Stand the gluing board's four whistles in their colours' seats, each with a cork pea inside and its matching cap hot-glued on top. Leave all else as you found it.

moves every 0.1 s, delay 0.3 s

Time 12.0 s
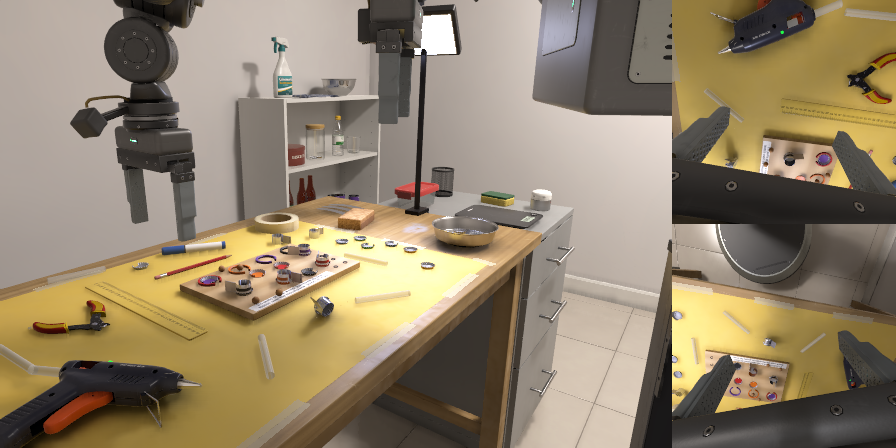C516 R517511400500600500481500402110e507419457 L442546397500600500422500563110e474450351

B529502540
R503499501 L503498501 B518501525
L503497503
L503497505
hold
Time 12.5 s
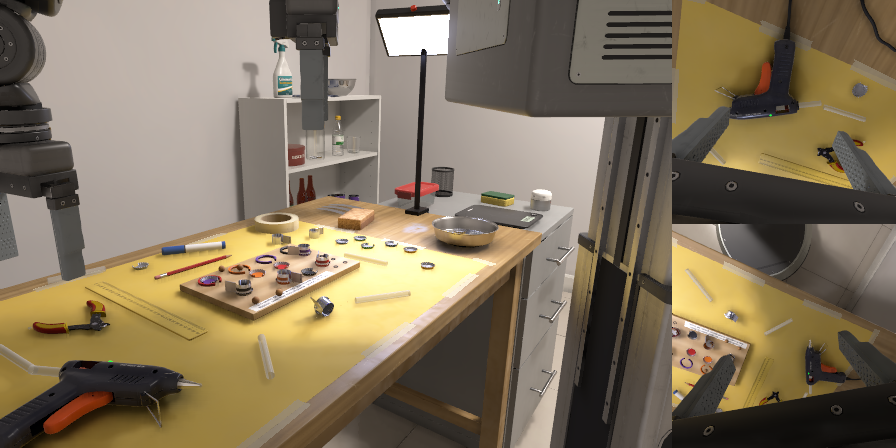C516 R496511384501600500503500400110e474419438 L423546366501600500411500545110e464450328

hold
hold
hold
R500500500
hold
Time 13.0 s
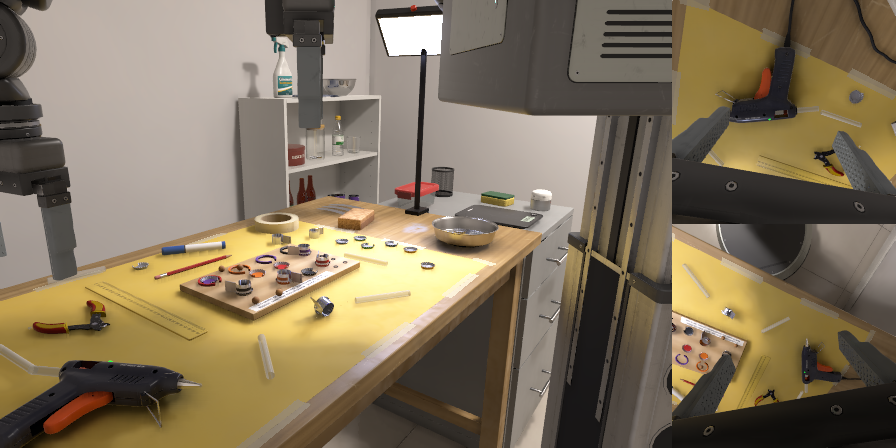C516 R496510384500600500504500400110e472419436 L423545365500600500410500544110e464450327

hold
hold
hold
R498503504500503500497
R498506510500508500500
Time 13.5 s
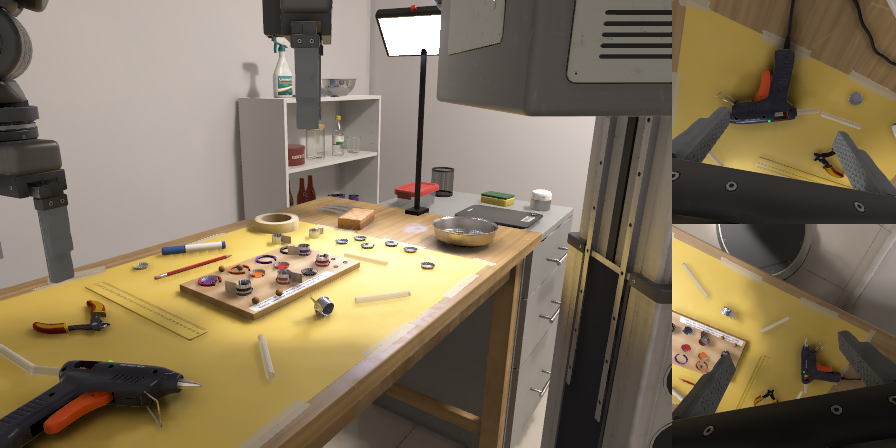C516 R495510384500600500504500400110e472419436 L423545365500600500410500544110e464450326

R496513520500516500492
R493519528500523500480
R489525538500531500500
R487530545500537500488
R487533549500540500500
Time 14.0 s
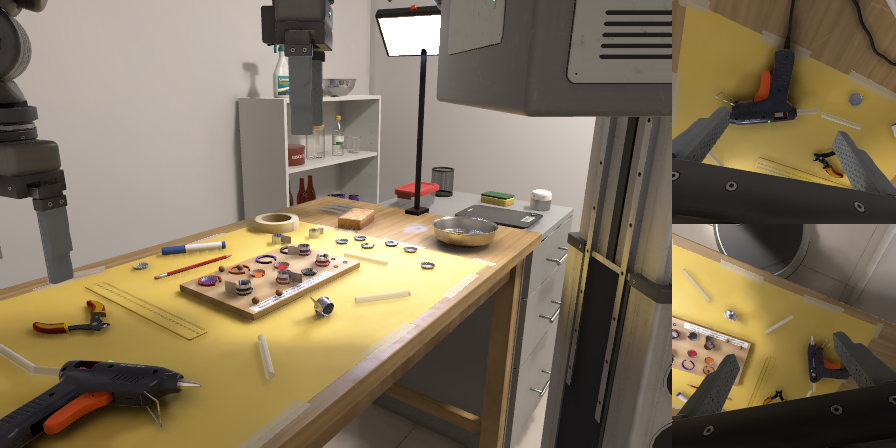C516 R494513387500600500493500400099e470421439 L423546364500600500410500544110e464450326

R487534550500541500490
R488533551500542500500e492527547
R489532551500541500491e496525549
R491532551500541500500
R492532551500542500494
